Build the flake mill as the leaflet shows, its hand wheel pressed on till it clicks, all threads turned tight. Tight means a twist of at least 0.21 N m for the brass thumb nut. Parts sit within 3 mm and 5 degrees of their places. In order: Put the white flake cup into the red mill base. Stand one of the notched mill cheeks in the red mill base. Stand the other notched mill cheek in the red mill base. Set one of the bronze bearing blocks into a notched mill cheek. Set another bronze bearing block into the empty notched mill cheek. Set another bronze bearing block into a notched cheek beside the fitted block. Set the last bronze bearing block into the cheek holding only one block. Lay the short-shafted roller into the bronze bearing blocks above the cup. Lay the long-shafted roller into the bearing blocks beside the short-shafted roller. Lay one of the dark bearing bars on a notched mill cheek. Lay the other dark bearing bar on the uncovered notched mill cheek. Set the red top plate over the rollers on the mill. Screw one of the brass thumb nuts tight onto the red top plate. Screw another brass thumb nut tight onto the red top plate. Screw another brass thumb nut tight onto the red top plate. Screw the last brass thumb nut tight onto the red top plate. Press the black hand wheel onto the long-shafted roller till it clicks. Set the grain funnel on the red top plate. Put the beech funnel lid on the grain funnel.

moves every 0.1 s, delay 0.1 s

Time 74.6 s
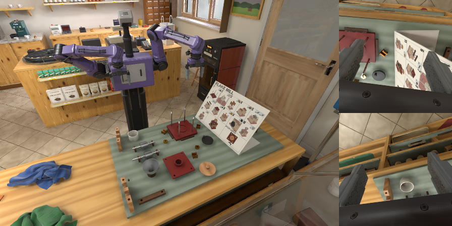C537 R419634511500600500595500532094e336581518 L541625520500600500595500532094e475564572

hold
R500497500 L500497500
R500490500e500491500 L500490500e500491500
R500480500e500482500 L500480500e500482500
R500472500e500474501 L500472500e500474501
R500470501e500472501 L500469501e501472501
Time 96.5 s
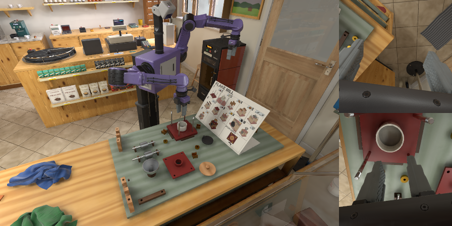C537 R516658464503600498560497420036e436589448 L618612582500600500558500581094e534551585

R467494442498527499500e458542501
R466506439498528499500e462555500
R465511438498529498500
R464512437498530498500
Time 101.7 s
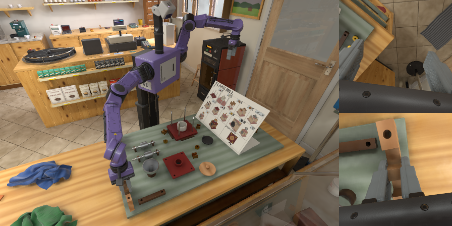C537 R452680352509598481411499455020e431611444 L617612582500600500558500581094e534551585

R527451540501482502500
R532459548502480502500
R537467552502478502500
R539473555502477501500
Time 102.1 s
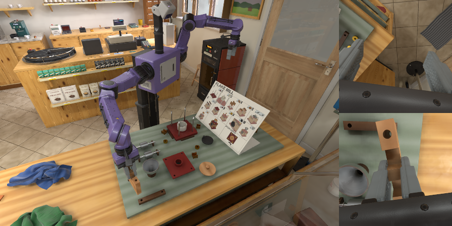C537 R459664363510598484420499440020e419609448 L617612582500600500558500581094e534551585

R540477556502477501500
R540480558502476501500e489519505
R540482559502475501500e493511503
R539484560502475501500e495505502
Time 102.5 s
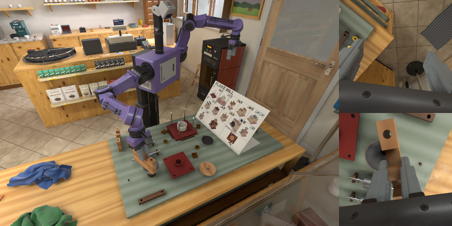C537 R472656380512599489438499421020e413617451 L617612582500600500558500581094e534551585

R539486560501475500500e498502500
R540486559501474500500
R540486559502474499500
R540486560502474499500
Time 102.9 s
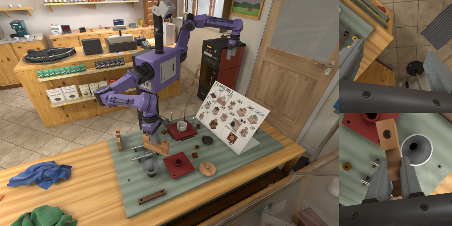C537 R485651399514599493462499407020e412618451 L617612582500600500558500581094e534551585

R540486560502474499500
R541486560501475499500
R540486560501475498500
R540486560501476498500
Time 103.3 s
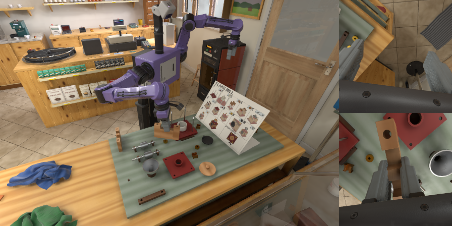C537 R498647418515599499490500400020e414613450 L617612582500600500558500581094e534551585

R540486560501477498500
R540487560501478498500
R541488560501479497500
R540494558501480497500
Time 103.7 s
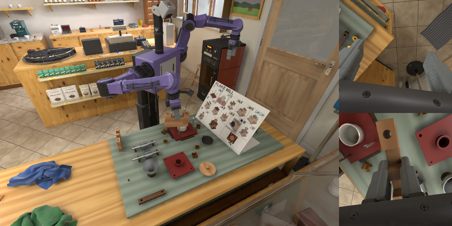C537 R511642437517599503516500401020e420603448 L617612582500600500558500581094e534551585

R538503555501481497500
R529513544501485498500
R518520528501490498500
R508520514
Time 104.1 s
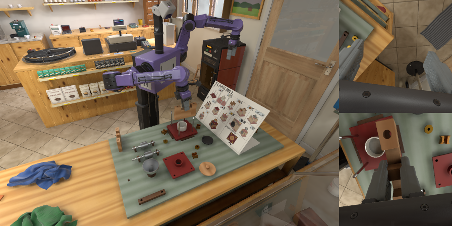C537 R524642454518598507537500407020e430594447 L618612582500600500558500581094e534551585

hold
hold
hold
hold
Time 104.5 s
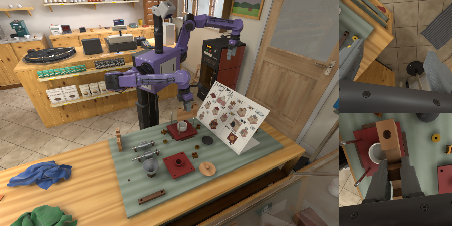C537 R526647457519598509541500409020e431594447 L617612582500600500558500581094e534551585

hold
hold
R500500500
hold
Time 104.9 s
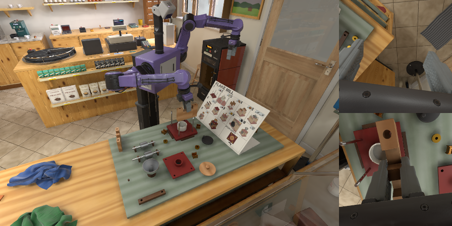C537 R526647458519598509541500409020e431594447 L618612582500600500558500581094e534551585

R501500500
hold
hold
hold
